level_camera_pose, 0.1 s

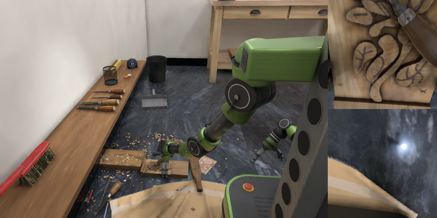R 567 916 1016, 0 100 0, 99 0 16, 126, tips 0 -86 139, 12 85 140, -12 85 140. L -3 1075 1128, 0 100 -1, 13 1 99, 126, tips 0 78 144, 12 -66 147, -12 -66 147. Camera 1090, -1 49 87, 100 2 0
R642729504500600500599500516126t500500500i500500500m500500500 L499769532500600499513501599126t500500500i500500500m500500500

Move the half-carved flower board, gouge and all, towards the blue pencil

L499769532500600500513500599114t500496502i500505501m500504501
